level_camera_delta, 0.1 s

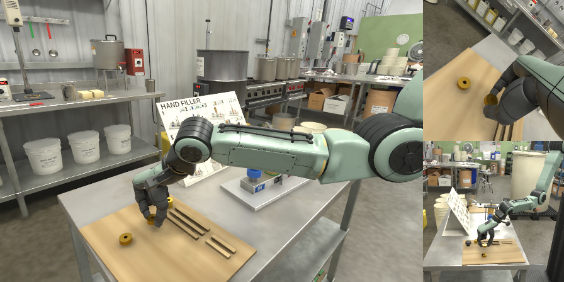R -135 388 484, -1 100 0, -76 0 64, 10, tips 20 36 148, 20 78 150, 8 52 81, -13 49 72. Base. Camera 437, 1 36 93, 100 -3 0

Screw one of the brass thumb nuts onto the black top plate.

R504470526500494500490t501510498i501491498m500500497r500501498 B500500500
